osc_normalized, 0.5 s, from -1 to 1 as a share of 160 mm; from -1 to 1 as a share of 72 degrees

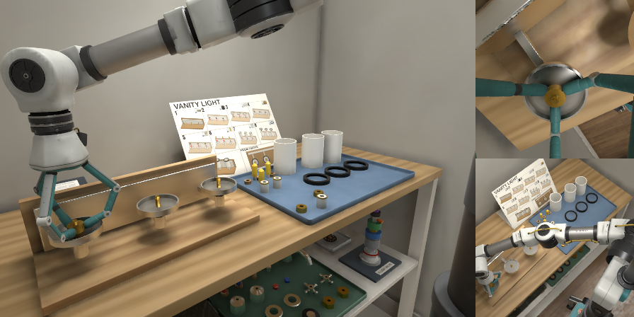R 569 220 78, 0 0 -100, -96 -30 0, 21, tips 0 -16 166, 15 8 167, -15 9 167. Base. Camera 36 349 369, 66 -69 -30, -73 -68 -3

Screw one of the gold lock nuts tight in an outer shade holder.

[-0.001, -0.002, -0.001, 0.000, -0.001, -0.786, 0.93, 0.000, 0.000, 0.000, 0.000, 0.000, 0.000, 0.000, 0.000, 0.000, 0.000, 0.000, 0.000]
